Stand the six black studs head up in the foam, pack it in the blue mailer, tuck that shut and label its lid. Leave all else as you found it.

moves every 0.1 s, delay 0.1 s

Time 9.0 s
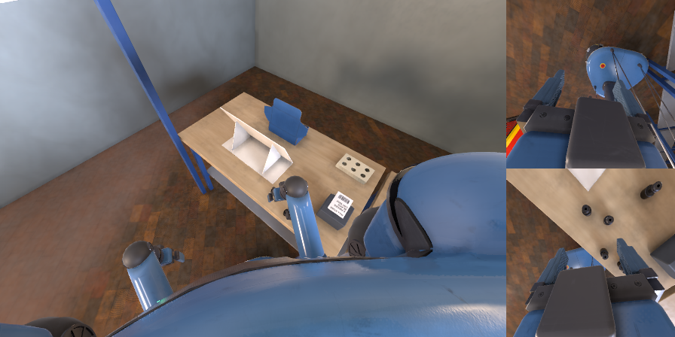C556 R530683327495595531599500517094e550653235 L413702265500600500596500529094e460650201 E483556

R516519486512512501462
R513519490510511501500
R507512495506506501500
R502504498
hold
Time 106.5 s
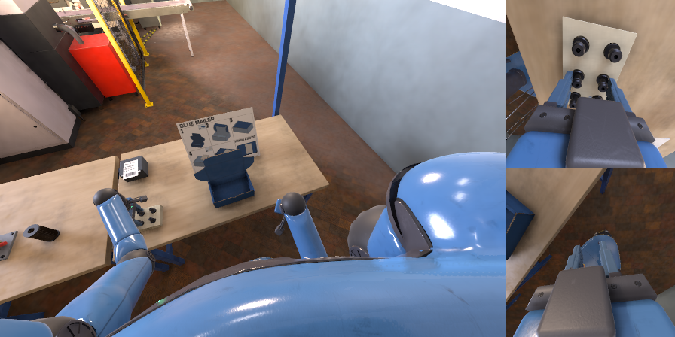C556 R533685312507597524595500470034e557649226 L359711315499600500474500597064e413644257 E483556

L500500500500500500495
hold
L500501500500500500505
hold
hold
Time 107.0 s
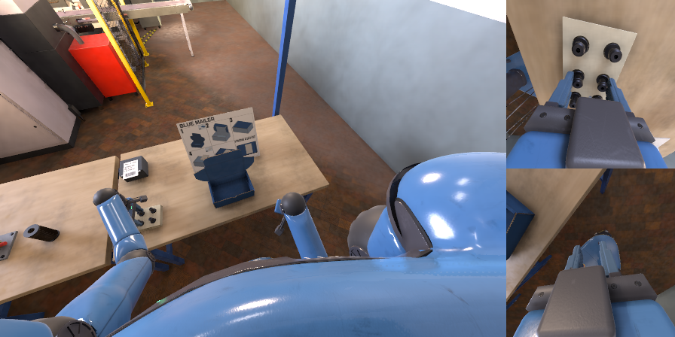C556 R533685312507597524595500470034e557649226 L359711315500600500474500597062e413644257 E483556

L500501500500500500505
hold
R500500500
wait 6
L500501500500500500505
hold
hold
hold
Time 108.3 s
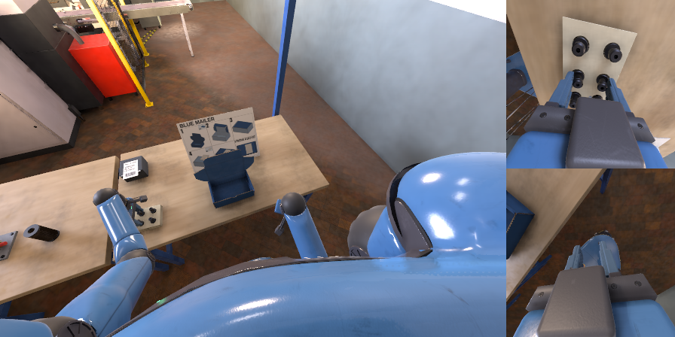C556 R533685312507597524595500470034e557649226 L359711315500600500474500597061e413644257 E483556

hold
hold
hold
hold
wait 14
L500500500
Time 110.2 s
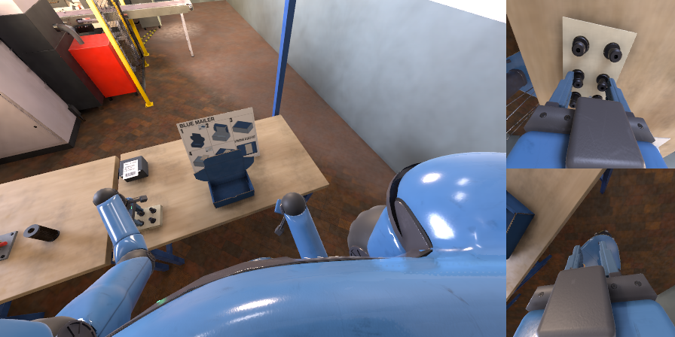C556 R533685312507597524595500470034e557649226 L359711315499600500475500597061e413644257 E483556

L500493500
L500484500
L499470501
L501464500
L501475499
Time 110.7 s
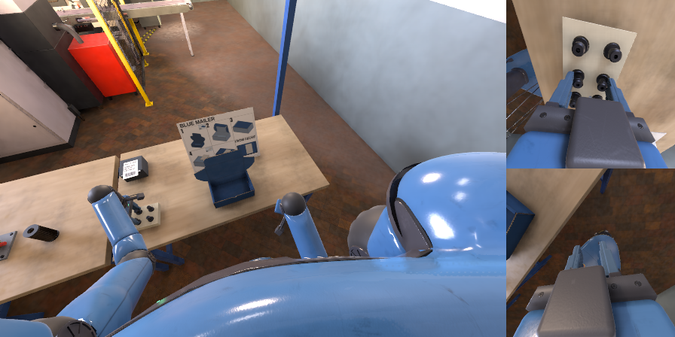C556 R534685312507597524595500470034e558649226 L360703315500600500474500597061e414645256 E483556

L501490499
L500497500500500500505
hold
hold
hold
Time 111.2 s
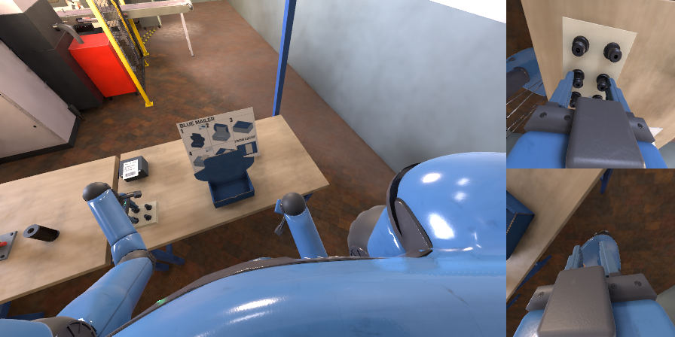C556 R533685312507597524595500470034e558649226 L360700315500600499474500597061e414645256 E483556

hold
hold
L517487505
L535479510501499500500
L546482512
L550489513500499500500
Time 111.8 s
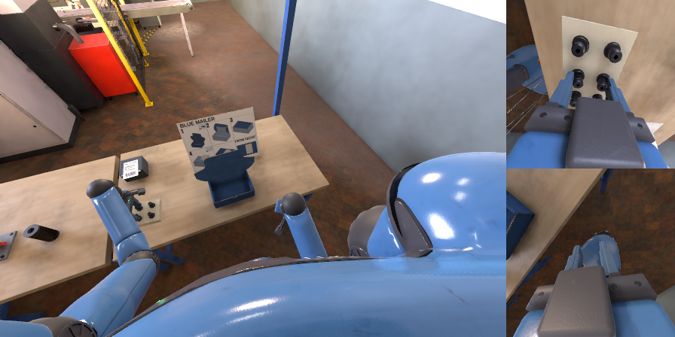C556 R534685312507597524595500470034e558649226 L367696317499600500474500596061e418646255 E483556

L551494514500498500500
L550495514
L550496514500499499500
L550495514
L550495514500499500500
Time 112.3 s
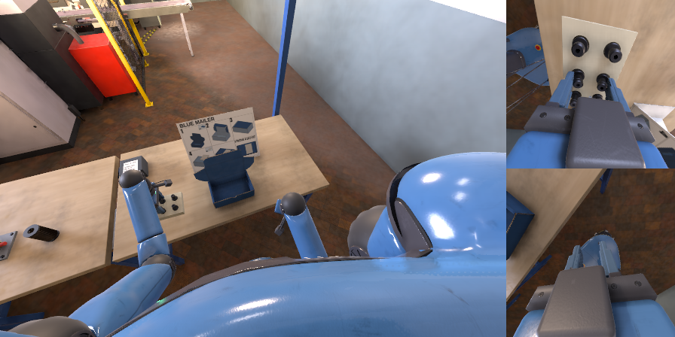C556 R533685312507597524595500470034e557649226 L394693325499600500471500596061e428649254 E483556

L550494514500499500500
L550493515500499500500
L550493516500499499505
L549493516500499499500
L548493517500499500500
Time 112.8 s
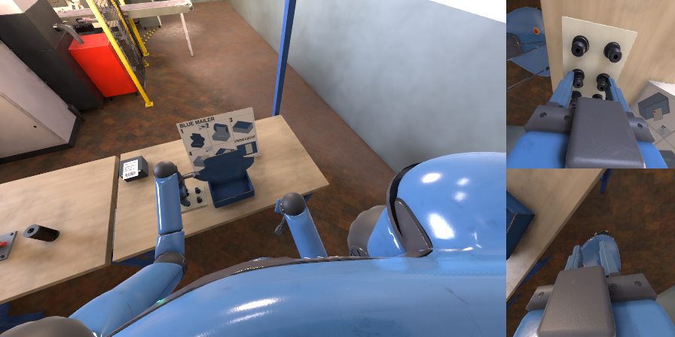C556 R533685312507597524595500470034e557649226 L422691333499600500469500595061e436649256 E483556

L547494520501499500500
L547496521501499500500
L547497521500499500500
L547497522500499499500
L545497522
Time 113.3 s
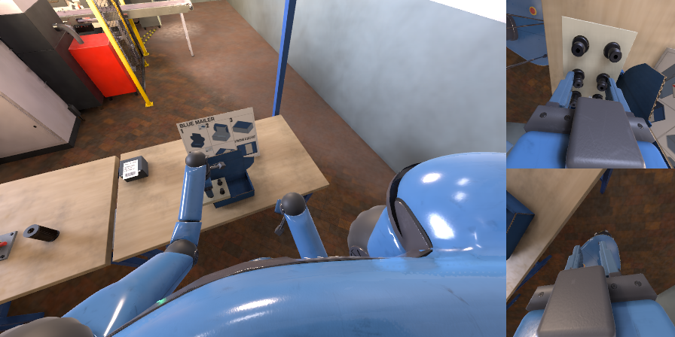C556 R533685312507597524595500470034e557649226 L448690343499600499467500594061e444646265 E483556

L542498520
L535498517
L526497513
L513497506
hold
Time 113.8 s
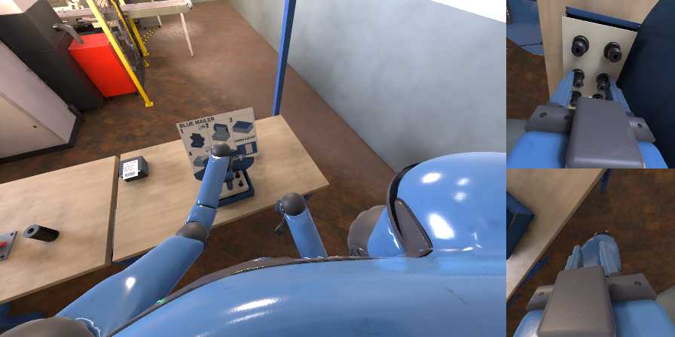C556 R533686312507597524595500470034e557649226 L469690353500600499467500594060e453639275 E483556

L499497499
hold
L500498500
L500506502500501500505
L499517504
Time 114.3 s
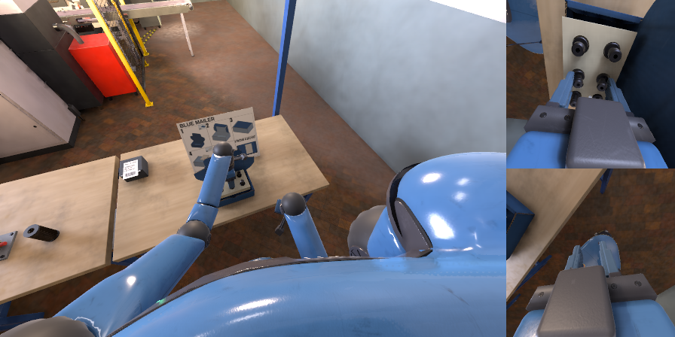C556 R533685312507597524595500470034e557649226 L470690354500600500467500594060e453639276 E483556

L498524503
L499525501
L500522500
L500519499
L500516499
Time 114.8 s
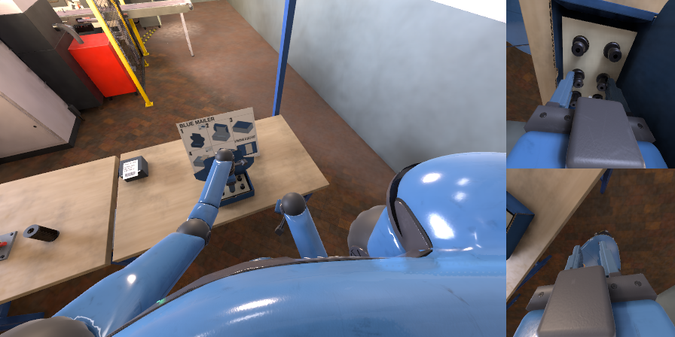C556 R533686312507597524595500470034e557649226 L469704355500600499468501595060e453638277 E483556

L500513499
L500506500
hold
hold
hold
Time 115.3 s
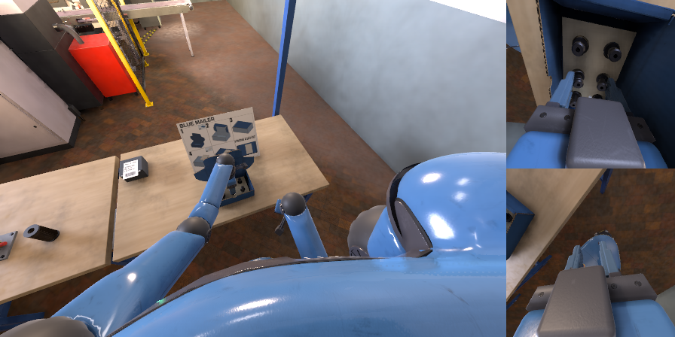C556 R533686312507597524595500470034e557649226 L469710355500600500468500595060e453637278 E483556

L500499499500501500522
hold
hold
hold
hold
L500500500
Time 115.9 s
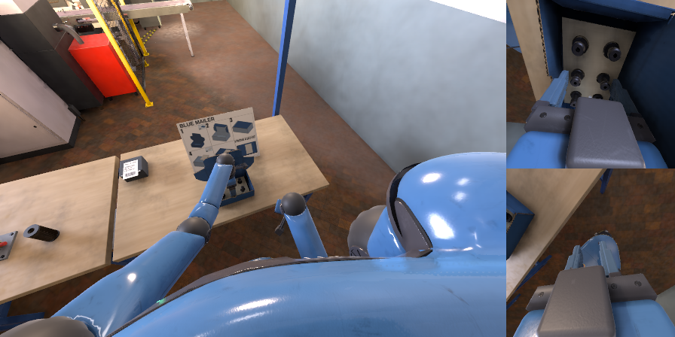C556 R533686312507597524595500470034e557649226 L469710355500600500468500595082e453637278 E483556

L500492500
L500478500
L503469499502503500500
L507468497506510498500
L513472492508515496500
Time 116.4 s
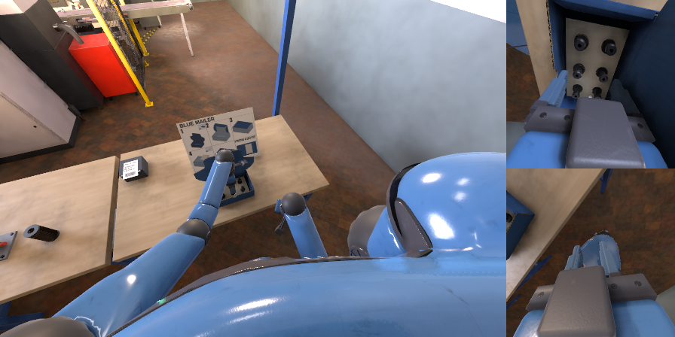C556 R533686312507597524595500470034e557649226 L469702355500600501470499595082e453638276 E483556

L520478487508516496500
R494497511500498503466 L525484485508516496500
R483493530499494508500 L528489483508516496500
R475490544499492511500 L528492482508516496460
R472489548501491512500 L528492483508516495460
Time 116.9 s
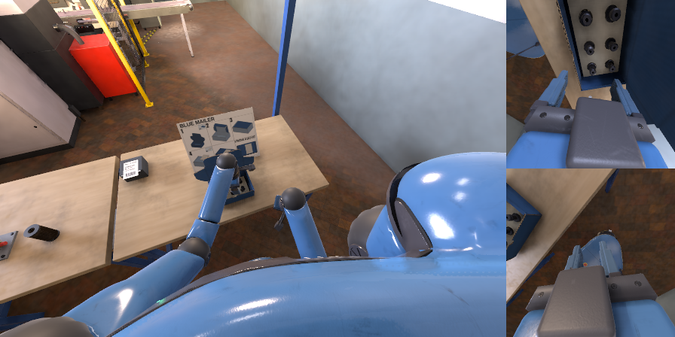C556 R530684318501597523596506474034e553652233 L480690349510598516498485599082e453646264 E483556

R472488548502491513500 L523486485508516495460
R473487547502490513500 L513477488508516496500
R473487546501490513500 L503471494508516496500
R473488545500490512500 L492470501508516496460
R473488546499490511500 L485472507508516496460
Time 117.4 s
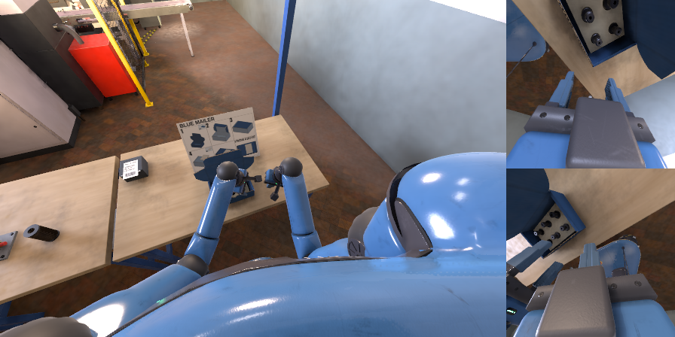C556 R515678344473594522595529492000e545655260 L490680341524594526526468591054e452650254 E483556

R474489546498489510500 L482474510508516496461
R476490546497489510500 L482474511508516495500
R477490546495490509500 L482474512508516495500
R478490545493490508500 L483476515508516496500
R480492545491490507500 L484478518508515496500
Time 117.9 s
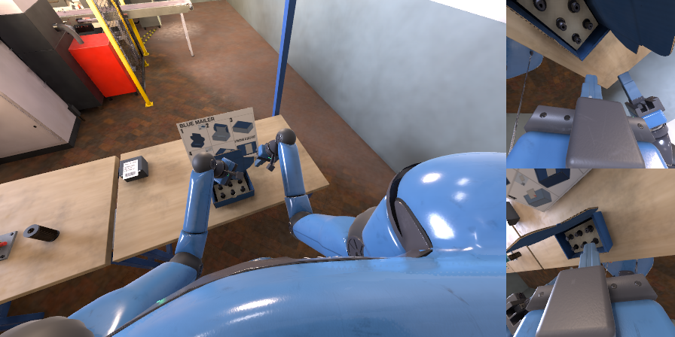C556 R501672370452587509588547508000e540648290 L481665346541586530549452573000e447649257 E483556

R481495540491491506500 L486482519507514496500
R478500530492492506500 L489487520506513497500
R476505523492493505500 L491489520506511497500
R472511510491493505500 L492490521507511497500
R465520492490492506500 L493492526508514497500
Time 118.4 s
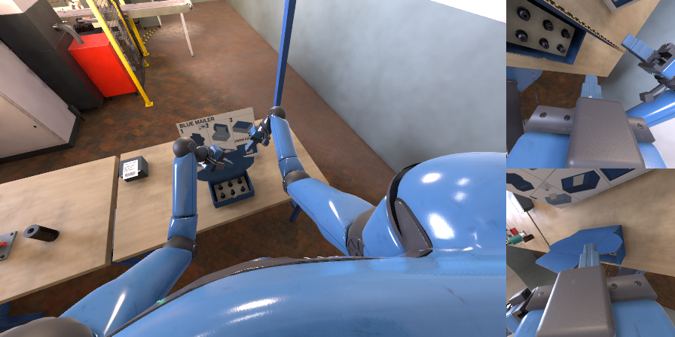C556 R489671389442580486579559514000e535629319 L474656357555579528561439551000e442644268 E483556

R464525480491493506500 L493493529508515496500
R470522478493494506500 L493495530508515496500
R481515483495496505500 L496497523506511497500
R492507492498498502500 L499498510503505499500
hold
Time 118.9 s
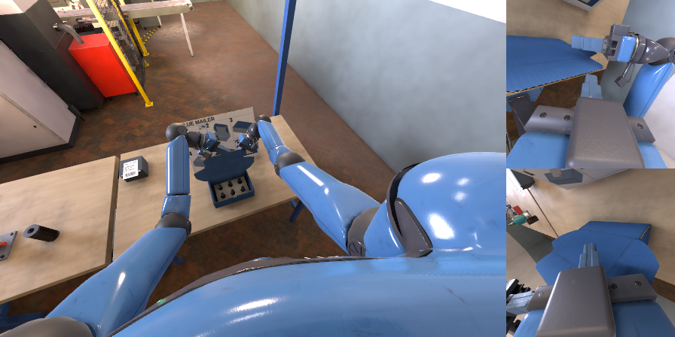C556 R473681382437570467570570513000e529618327 L471653372567571523566430525000e438635282 E483556

hold
hold
hold
R501501495 L498504500
R503501490501499500500 L498508500501499500500
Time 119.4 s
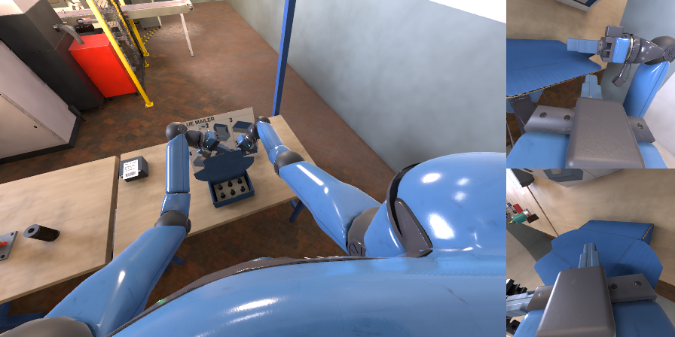C556 R473681382437570466570570514000e528618327 L470653372567571523567430524000e437634283 E483556

R502500491 L500508497503499501500
R501499496 L502506493506500502500
L504508488508500503500
R500500500 L505510486510500505500
L506514484512500506500
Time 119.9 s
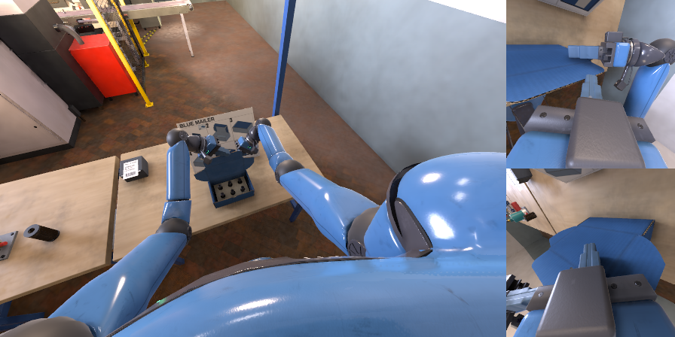C556 R473681379437570467570570515000e529624323 L471655370565570530568429518000e438639277 E483556

L506519482513500506500
L506525483513500506500
L505530486513500507500
L503531491513500507500
L501528495515500507500
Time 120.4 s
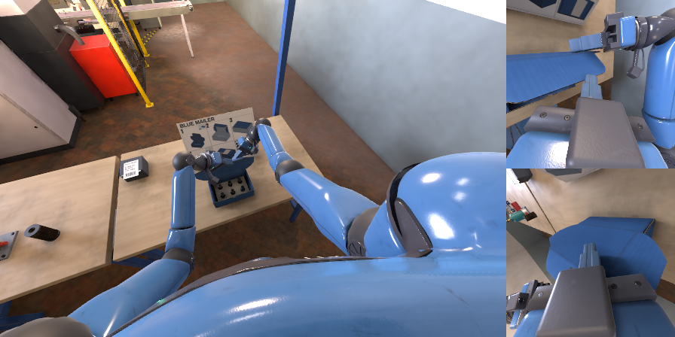C556 R473681380437570467570570515000e529624324 L474662361558565549575434499000e441649258 E483556

R500502498499500500500 L501526498516500507500
R501502497 L500524500517499507500
L499522502518499507500
L498521505518499507500
L497518508517500507500
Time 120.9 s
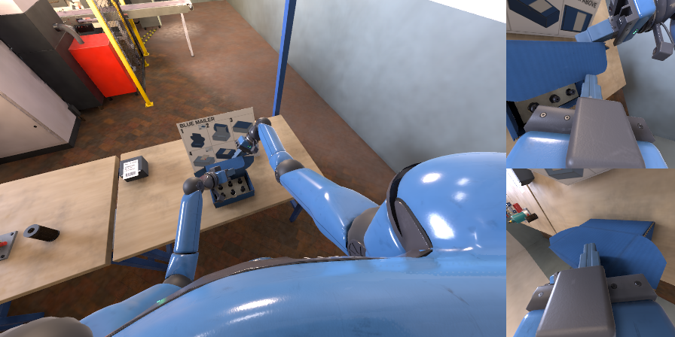C556 R473681380436570468570570515000e529624323 L475675359552553567582446480000e443654240 E483556

L496515509515500506500
L497509507509499504500
L498502502502499501500
L501492496493500498500
L502484492486500495500
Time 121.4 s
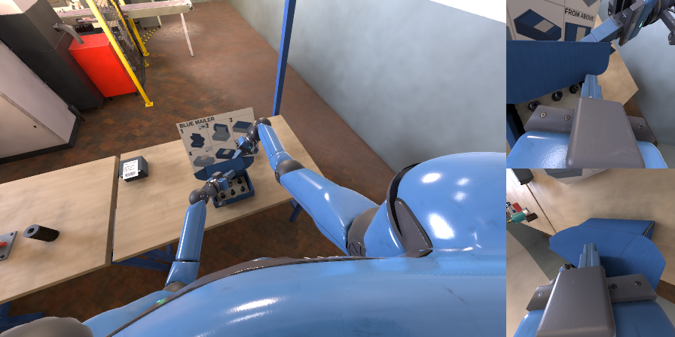C556 R473681379437570467570570515000e529624323 L474681361548542577585458470000e443654236 E483556

L502479492484499494500
L502476493483499494500
L502472494484500495500
R502500501500500500500 L499470493486500495500
R514500510504500502500 L482476486490500495500
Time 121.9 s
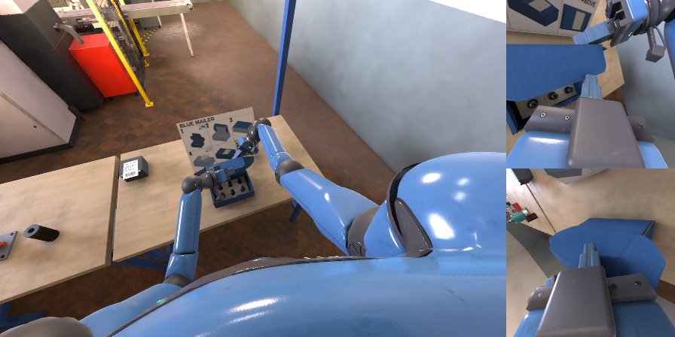C556 R473681379437570467570570515000e529624323 L475669357553558563581443485000e443653242 E483556

R527500520509500503500 L463485480493500495500
R534500523510500503500 L453491479496500495500
R536501521509500503500 L451494482497501495500
R537505518509500503500 L450500490495501495500
R536508515510500504500 L449506498492501496500
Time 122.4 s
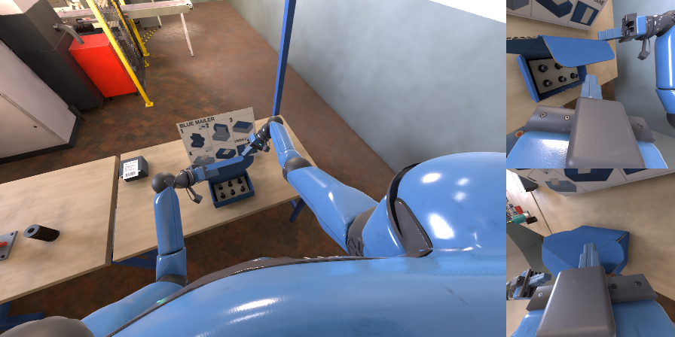C556 R488682389433571477566571524000e537623325 L456661348558559555575434492000e438653243 E483556

R534508501510500504500 L450510505491501497500
R531505486510500503500 L452515510491500498500
R518502485507500502500 L457523512491500500500
R506500493 L464532513490500501500
L472540516490499500500
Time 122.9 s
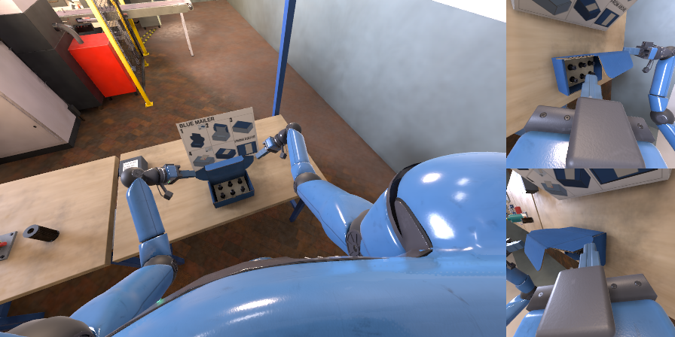C556 R504685388429570489562569536000e545633315 L430669351562564545571430502000e427649255 E483556

L479543517491499500500
R499500501 L489530511494500501500
L497510504
hold
hold
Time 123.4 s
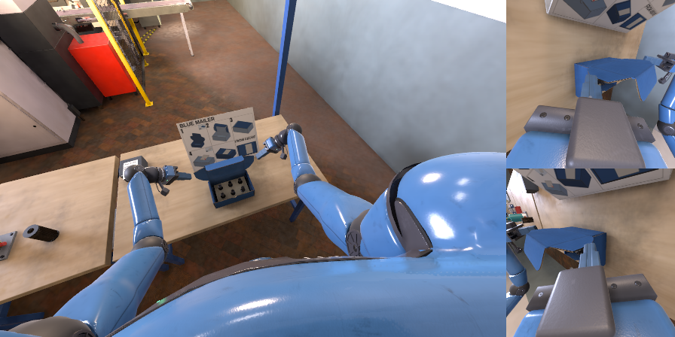C556 R504685387429569489562569537000e546633314 L421685357563569536571430511000e421643265 E483556

hold
hold
R492501501498500499500 L506501506498500499500
R486501499496500498500 L512502510496500499500
R490500494497500499500 L512501503497500499500
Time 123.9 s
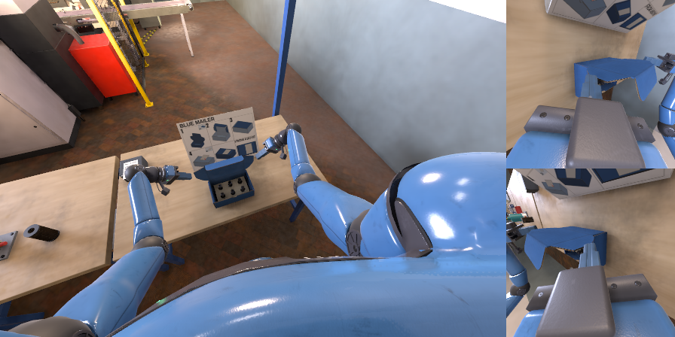C556 R503685388429570488562569536000e545633316 L422685359563569536571430512000e421642267 E483556

R497499489 L510500493
R500499484 L510499488
R499499481 L513499487
R497499481 L515499487
R494499481 L517499489
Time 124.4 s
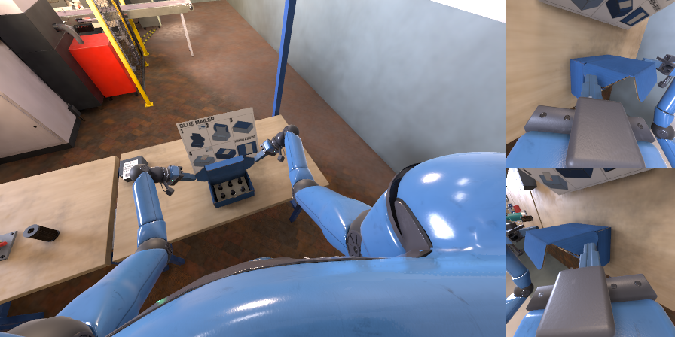C556 R501685382430570487564569534000e544637310 L427685356563570534571431514000e424644264 E483556

R491499482 L518499491
R490500483 L519500493
R488500485 L519500496
R486500486 L519500498
R485501488 L519501500
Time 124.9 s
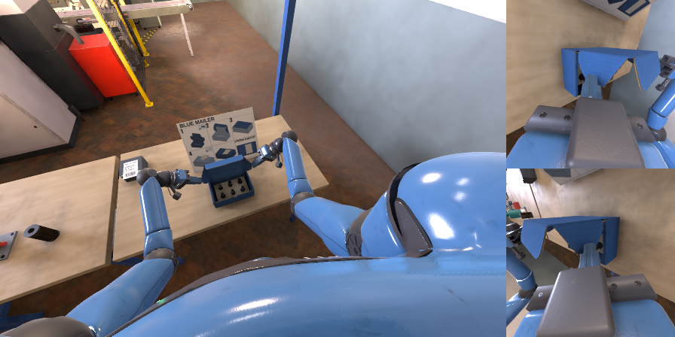C556 R497684373430570487563570534000e543643301 L436684352563570534570430514000e429648258 E483556

R484501490 L517501502
R486500494 L514500504
R488500497 L511500505
R490500499 L509500505
R494500500 L505500503
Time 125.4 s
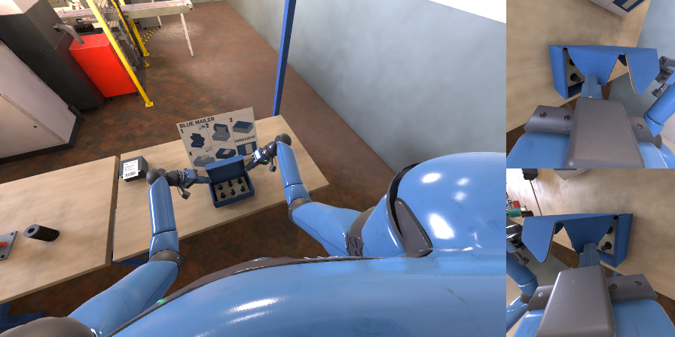C556 R490684369430570486563570534000e540645297 L444685353563570534570430514000e432649257 E483556

R512499505 L488499495
R531498510 L470498487
R535497515499501500500 L464497489499499500500
R529496518498502499500 L466495496498498500500
R518494523497502498500 L472494507497498499500
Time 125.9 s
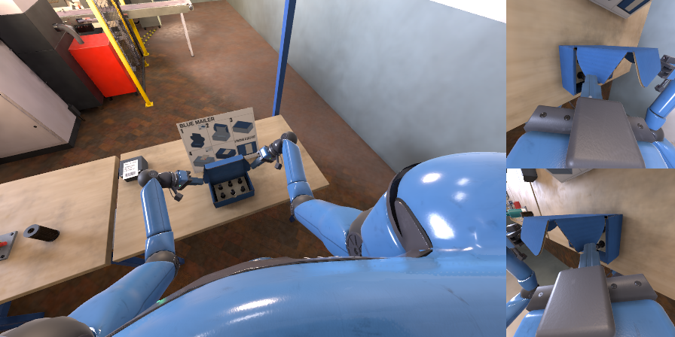C556 R498684373430570486563570533000e543643301 L435684350563570534570430514000e429649256 E483556

R507494524496502498500 L479494514496498499500
R502496516 L488496511497499499500
L496499504
hold
hold
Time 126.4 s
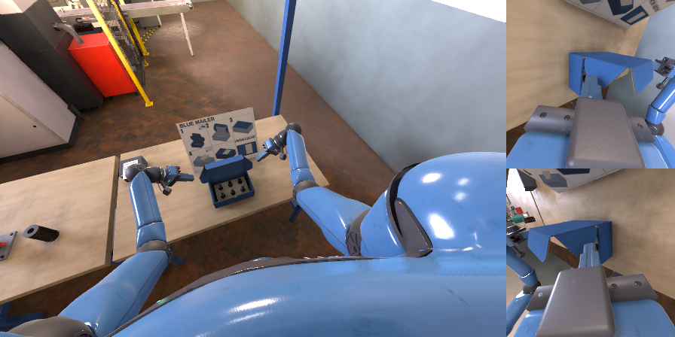C556 R504682381431571485565570528000e545637310 L426682353563570532568430520000e424644262 E483556

hold
hold
hold
hold
hold
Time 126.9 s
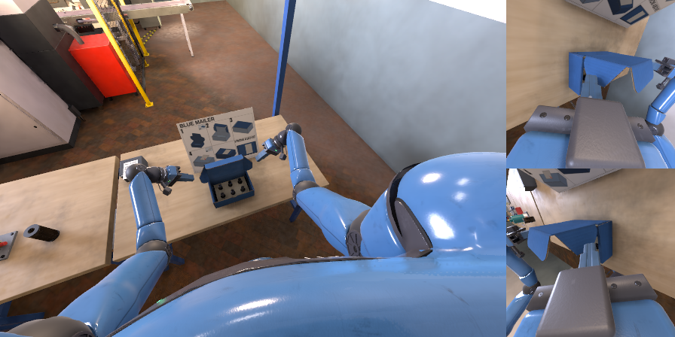C556 R503682381431571485565570528000e545637310 L426682354563571532569430519000e423645263 E483556

hold
R481497503497502499500 L512496515497499499500
R464495507495502498500 L524494529495498499500
R465496505496501499500 L524496526497499499500
R474499500 L520500516
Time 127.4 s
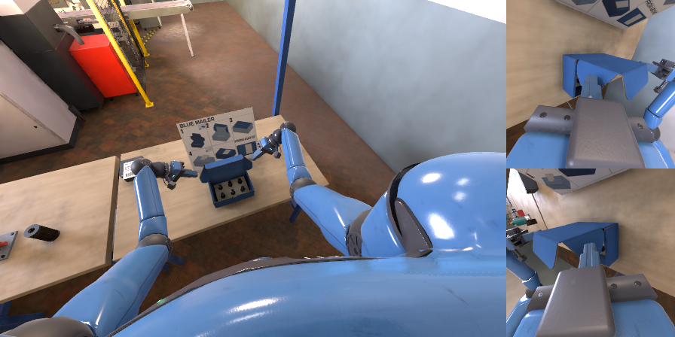C556 R495680383432571483567570525000e541635314 L431680361563571530568430523000e424642269 E483556

R483500496 L515500508
R489499493502500500500 L512499502
R496499489507500502500 L510500494506500502500
R502500485511500505500 L508500487512500504500
R505501481513500506500 L509501482514500504500
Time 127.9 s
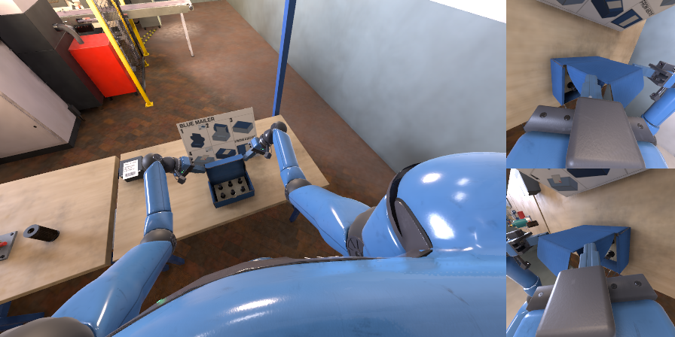C556 R487680381431571486567570526000e538637310 L438680364563571532568430521000e427642269 E483556

R505502480514500506500 L509502481514500504500
R505503481514500506500 L509503482514500505500
R504505482513499506500 L508505483514501505500
R504506482513499505500 L508507484514501504500
R504507483513499505500 L508508485513502504500
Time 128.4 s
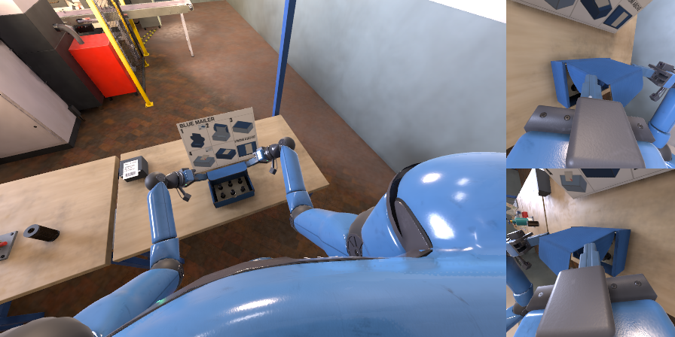C556 R491682372424565504560567544000e542648290 L441682354556565551575433503000e434651250 E483556

R503506487510499504500 L506506488509506506500
R501505491506500503500 L504504492504511508500
R500504495504500502500 L503503496501514510500
R499503496503499502500 L503503497500515510500
R499503496502499501500 L503503498499515510500
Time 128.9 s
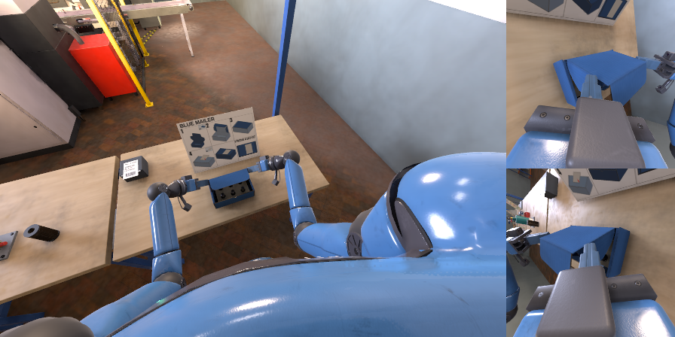C556 R493684366420559515556562555000e544652278 L443684349555565552582445483000e436653243 E483556

R499503497502499501500 L503503498498515510500
R499503497 L503503498497515510500
R499502498 L503502499496515510500
L503502500496515511500
R500501500499500499500 L503502501496515510500
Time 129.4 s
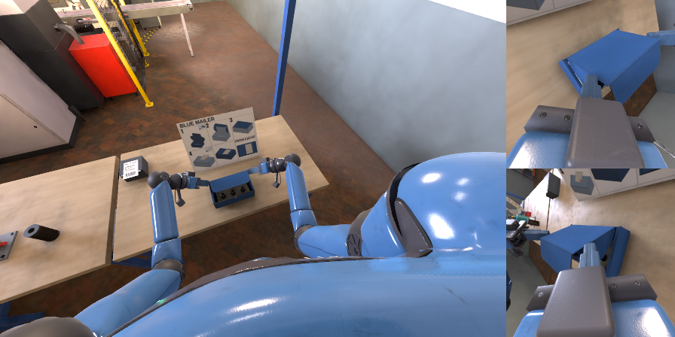C556 R493685365419557516554561557000e544653276 L443685348553578534584460462000e434651252 E483556

R506501503494499497500 L503502501496515509500
R512500507489498496500 L503502501496513508500
R511497514486497494500 L503502501498507505500
R505494519484497493500
R498493518483498493500
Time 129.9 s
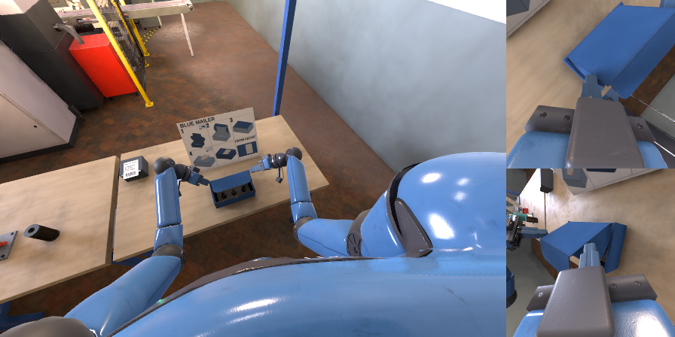C556 R497685368423563505557566549000e545650285 L444685349546587519579470446000e434647261 E483556

R494495513485498493500
R495496507491499495500
hold
hold
R501500500500500500500
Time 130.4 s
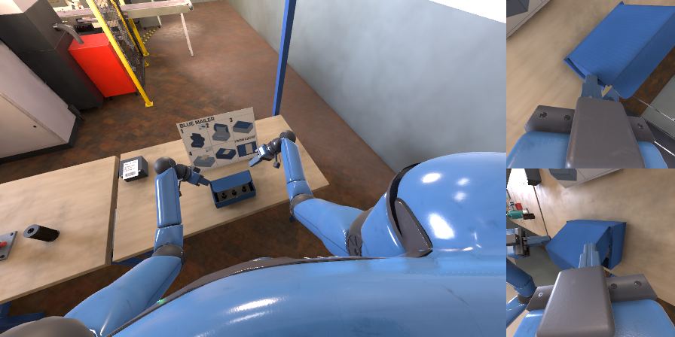C556 R495683374429570489562569536000e543643300 L444685349546587519579470446000e434647261 E483556

hold
hold
R479495493496500499500
R461492486492500497500
R468497485494500497500
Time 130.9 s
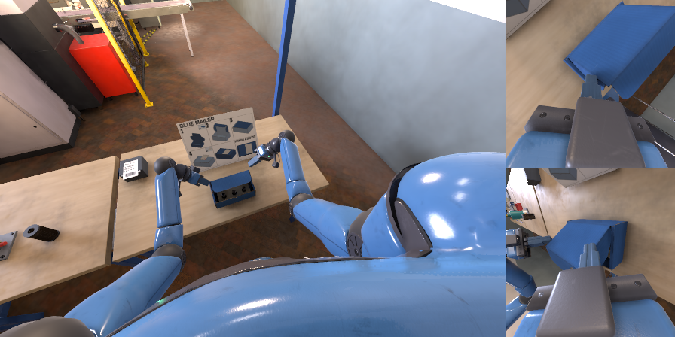C556 R491682373429570487563570534000e541643301 L444685349545587519579470446000e434647261 E483556

R485505488 L498500499
R496508493 L490498499
R501506496 L484493499500500500500
L491481494503496497500
L503471488507491493500
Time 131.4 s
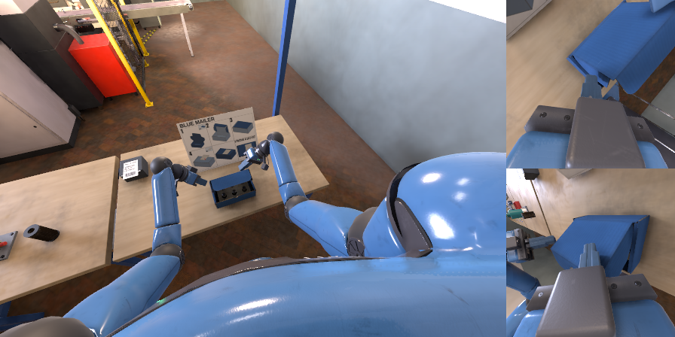C556 R482683368431570484564570531000e537644299 L440684348546587518579470446000e433647261 E483556

L520474485508489491500
L533482485508488491500
L540489487508488491500
R501502499 L542492488508489491500
L542495490509489490500
